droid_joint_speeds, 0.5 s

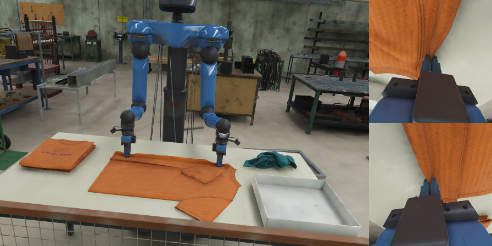R joints -2 3 102 0 -101 -88, 465 -200 16, 7 0 -100, 100 0 7, 6. L joints 15 7 97 1 -100 -105, 477 316 16, 7 0 -100, -100 0 -7, 7. Torso joints 690. Base. Camera 1822 178 736, -94 -5 -35, -7 100 6

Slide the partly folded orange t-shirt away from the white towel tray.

[0.00, 0.01, -0.01, 0.00, 0.01, 0.00, 0.95, 0.00, 0.01, -0.01, 0.00, 0.00, 0.00, 0.94, 0.000, 0.000, 0.000, 0.000]
